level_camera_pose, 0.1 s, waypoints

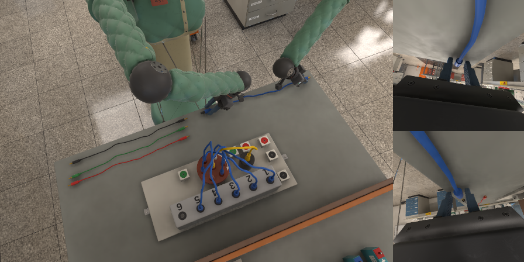R -4 1074 617, -67 71 -23, 33 0 -94, 30. L 458 1075 775, 66 71 23, -33 0 94, 27. Base. Camera 1952, -5 90 43, 100 6 0
R499768404433571477533500406030 L615769444566571523467500594027 B500500500

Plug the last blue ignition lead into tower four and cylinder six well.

R499769404434571476534500406030 L615769444566571524466500594027 B500499500
